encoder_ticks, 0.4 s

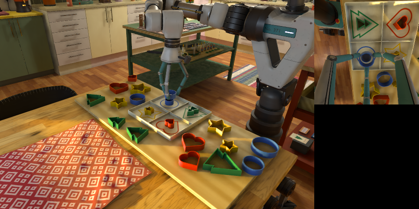R joints 118 71 -107 128 -86 86 -100, 398 -246 69, 0 1 -100, 91 -41 0, 44, tips 0 -29 199, 25 14 199, -24 14 199. Torso joints 217. Base. Camera 946 399 503, -52 -70 -50, -80 59 1
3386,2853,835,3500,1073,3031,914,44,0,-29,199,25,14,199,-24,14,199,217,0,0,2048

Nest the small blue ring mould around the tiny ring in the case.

3381,2861,832,3501,1065,3032,908,29,0,-23,198,17,10,197,-16,9,197,217,0,0,2048
